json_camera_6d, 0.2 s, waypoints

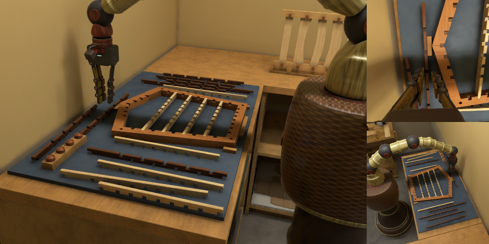R -266 -86 1221, -3 91 42, 96 14 -22, 19. Base. Camera 537, 4 -90 -42
{"arm": {"position": [-0.266, -0.086, 1.221], "rotation": [0.262, -0.398, 0.879, 0.964, 0.140, -0.224], "gripper": 0.019}, "base": [0.000, 0.000, 0.000]}

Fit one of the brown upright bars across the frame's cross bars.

{"arm": {"position": [-0.270, -0.087, 1.220], "rotation": [0.262, -0.395, 0.881, 0.964, 0.150, -0.220], "gripper": 0.019}, "base": [0.000, 0.000, 0.000]}
